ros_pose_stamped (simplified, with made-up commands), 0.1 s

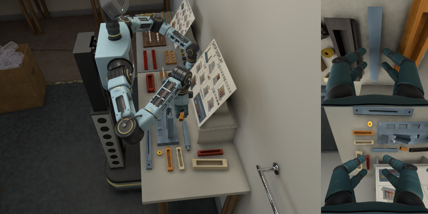R 341 -330 311, 0 0 -100, -1 100 0, 36, tips 19 -26 131, 19 26 131, -19 26 131, -19 -26 131. L 500 237 44, -1 -1 -100, 100 1 -1, 35, tips 19 26 131, 19 -26 131, -19 -26 131, -19 26 131. Base. Camera 216 -1098 1180, 3 68 -73, 100 -8 -4
right_pose: {position: {x: 0.3413, y: -0.3297, z: 0.3115}, orientation: {x: -0.003, y: 1.000, z: 0.000, w: 0.001}}
right_gripper: {position: 0.0358}
right_thumb: {thumb_x: 0.0187, thumb_y: -0.0259, thumb_z: 0.1311}
right_index: {index_x: 0.0186, index_y: 0.0261, index_z: 0.1309}
right_middle: {middle_x: -0.0186, middle_y: 0.0260, middle_z: 0.1307}
right_ring: {ring_x: -0.0186, ring_y: -0.0260, ring_z: 0.1308}
left_pose: {position: {x: 0.4997, y: 0.2374, z: 0.0439}, orientation: {x: -0.703, y: -0.711, z: 0.005, w: 0.001}}
left_gripper: {position: 0.0353}
left_thumb: {thumb_x: 0.0186, thumb_y: 0.0257, thumb_z: 0.1313}
left_index: {index_x: 0.0186, index_y: -0.0259, index_z: 0.1311}
left_middle: {middle_x: -0.0186, middle_y: -0.0258, middle_z: 0.1311}
left_ring: {ring_x: -0.0186, ring_y: 0.0257, ring_z: 0.1312}
base: {forward: 0.0000, left: 0.0000, turn_left: 0.000}

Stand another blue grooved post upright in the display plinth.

right_pose: {position: {x: 0.3411, y: -0.3297, z: 0.3115}, orientation: {x: -0.003, y: 1.000, z: 0.001, w: 0.001}}
right_gripper: {position: 0.0363}
right_thumb: {thumb_x: 0.0187, thumb_y: -0.0262, thumb_z: 0.1310}
right_index: {index_x: 0.0186, index_y: 0.0262, index_z: 0.1309}
right_middle: {middle_x: -0.0186, middle_y: 0.0262, middle_z: 0.1307}
right_ring: {ring_x: -0.0186, ring_y: -0.0266, ring_z: 0.1310}
left_pose: {position: {x: 0.4995, y: 0.2377, z: 0.0244}, orientation: {x: -0.703, y: -0.711, z: 0.003, w: 0.000}}
left_thumb: {thumb_x: 0.0186, thumb_y: 0.0258, thumb_z: 0.1313}
left_index: {index_x: 0.0186, index_y: -0.0261, index_z: 0.1312}
left_middle: {middle_x: -0.0186, middle_y: -0.0261, middle_z: 0.1312}
left_ring: {ring_x: -0.0186, ring_y: 0.0260, ring_z: 0.1312}
base: {forward: 0.0001, left: -0.0001, turn_left: 0.000}
